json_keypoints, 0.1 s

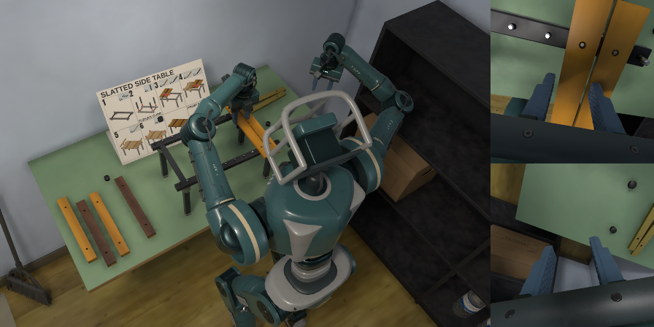R 422 -407 273, 1 0 -100, 82 58 0, 42. L 483 -90 229, -2 0 -100, -4 -100 0, 42. Base. Camera -361 558 1416, 45 -37 -81, -55 -83 7
{"right": {"points": [421.0, -406.7, 393.3, 396.3, -425.3, 273.2, 447.4, -389.3, 273.4]}, "left": {"points": [486.0, -89.8, 349.3, 481.9, -120.7, 229.4, 484.6, -58.8, 229.3]}, "base": [0.0, 0.0, 0.000]}

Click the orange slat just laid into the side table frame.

{"right": {"points": [421.1, -406.8, 393.2, 396.4, -425.3, 273.1, 447.5, -389.3, 273.3]}, "left": {"points": [486.2, -89.3, 349.8, 481.9, -120.2, 229.8, 484.7, -58.3, 229.8]}}
